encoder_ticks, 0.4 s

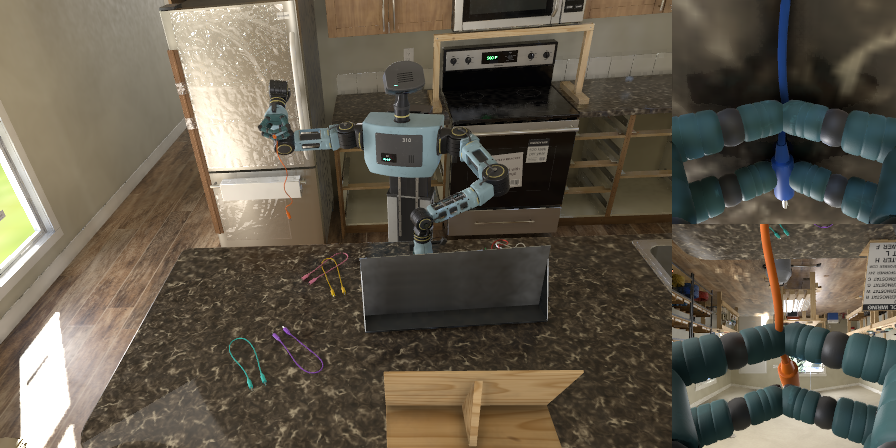R joints 78 69 -17 104 -95 99 103, 478 -366 485, 79 22 -58, -26 96 0, 0, tips 19 -4 108, 19 5 108, -19 4 105, -19 -6 105. L joints 80 42 -100 97 80 -76 -99, 467 170 -11, -1 3 -100, 92 39 0, 0, tips 19 4 107, 19 -6 107, -19 -10 105, -19 10 105. Torso joints 766. Base. Camera 1910 434 1146, -78 -32 -54, -33 94 -8
2938,2828,1855,3235,964,3169,3222,0,19,-4,108,19,5,108,-19,4,105,-19,-6,105,2958,2521,910,3156,2957,1181,917,0,19,4,107,19,-6,107,-19,-10,105,-19,10,105,766,0,0,2048

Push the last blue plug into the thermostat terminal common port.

2940,2828,1855,3235,965,3171,3223,1,19,8,97,19,-13,90,-19,-9,93,-19,8,93,2976,2547,919,3178,2971,1159,908,0,19,-8,97,19,11,91,-19,7,91,-19,-7,91,766,0,0,2048
